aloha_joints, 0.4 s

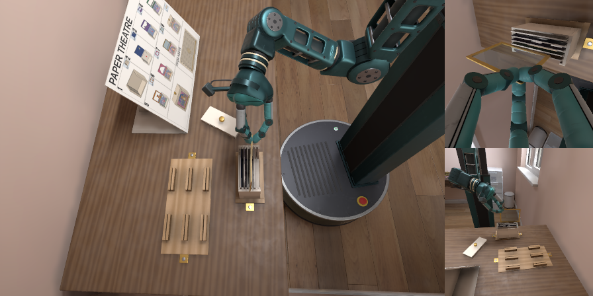R joints 12 1 121 66 -85 143, 425 115 199, 11 58 -81, -61 -61 -51, 0, tips 0 -6 151, 6 3 151, -8 5 153. Torso joints 727. Base. Camera 475 396 788, 3 -41 -91, -98 15 -10
[0.216, 0.025, 2.103, 1.160, -1.485, 2.496, 0.00, 0.000, -0.006, 0.151, 0.006, 0.003, 0.151, -0.008, 0.005, 0.153, 0.727, 0.000, 0.000, 0.000]

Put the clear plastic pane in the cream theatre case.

[0.281, -0.022, 2.130, 1.198, -1.537, 2.459, 0.17, 0.000, 0.013, 0.138, -0.020, -0.011, 0.130, 0.022, -0.013, 0.128, 0.727, 0.000, 0.000, 0.000]
